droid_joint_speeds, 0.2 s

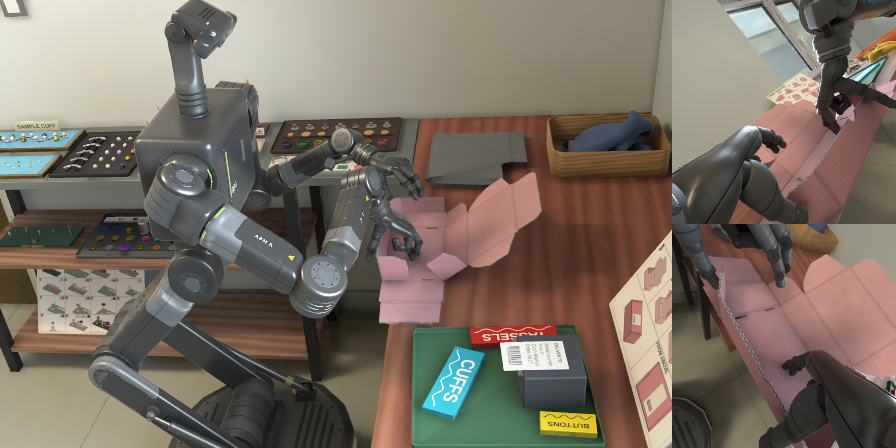R joints 60 14 -74 105 40 -91 54, 397 47 28, -19 -11 -98, 88 43 -22, 93, tips 15 -7 124, 24 102 126, 6 99 125, -10 40 66, -21 39 59. L joints -6 20 16 126 64 -58 -36, 418 226 75, 47 -32 -82, -68 47 -57, 85, tips 16 4 124, 24 -96 125, 6 -96 125, -10 -41 66, -21 -39 59. Torso joints 271. Base. Camera 616 -1488 1083, -18 83 -52, 98 16 -10

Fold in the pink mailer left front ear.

[0.00, 0.00, 0.00, 0.01, 0.00, -0.01, 0.00, 0.01, 0.000, 0.000, 0.000, 0.000, 0.000, 0.000, 0.000, 0.000, 0.000, 0.000, 0.000, 0.000, 0.000, 0.000, 0.000, 0.51, 0.08, -0.37, -0.31, 0.01, -0.28, -0.02, 0.13, 0.000, 0.000, 0.000, 0.000, 0.000, 0.000, 0.000, 0.000, 0.000, 0.000, 0.000, 0.000, 0.000, 0.000, 0.000, -0.001, 0.000, 0.000, 0.00]
